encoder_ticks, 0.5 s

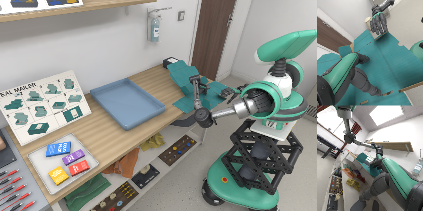R joints -15 21 10 119 110 -69 -86, 358 -121 772, 26 74 -62, 20 59 78, 96, tips 16 -12 123, 21 106 124, 4 106 126, -13 107 122, -28 104 102. L joints 61 33 -50 97 82 -76 -42, 496 32 795, 0 -3 -100, 0 100 -3, 96, tips 15 12 123, 21 -106 124, 4 -107 125, -13 -107 122, -28 -104 102. Torso joints 166. Base. Camera -104 1180 1643, 53 -59 -61, -72 -70 5
1879,2284,2164,3403,3305,1258,1066,96,16,-12,123,21,106,124,4,106,126,-13,107,122,-28,104,102,2739,2423,1476,3155,2983,1181,1569,96,15,12,123,21,-106,124,4,-107,125,-13,-107,122,-28,-104,102,166,0,0,2048

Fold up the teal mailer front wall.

1892,2261,2123,3362,3281,1268,1025,96,16,-12,123,22,106,124,4,106,126,-13,107,122,-28,104,102,2735,2417,1466,3141,2974,1183,1568,88,16,8,123,21,-106,124,2,-105,127,-13,-107,122,-28,-104,102,165,0,0,2048
